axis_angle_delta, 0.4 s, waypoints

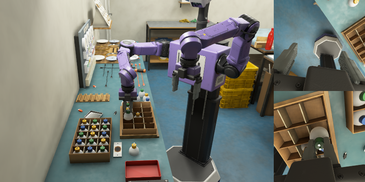R 563 -86 120, -1 0 -100, 71 -70 0, 21. L 536 244 338, 0 0 -100, 0 -100 0, 94. Base. Camera 1312 730 778, -63 -64 -44, -71 70 1

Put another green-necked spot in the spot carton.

right position: 0.3 0.2 0.0; rotation: 0.38 -0.92 -0.12 0.5; gripper: 1.7
left position: -0.1 -0.1 0.0
base: 0.0 0.0 0.0
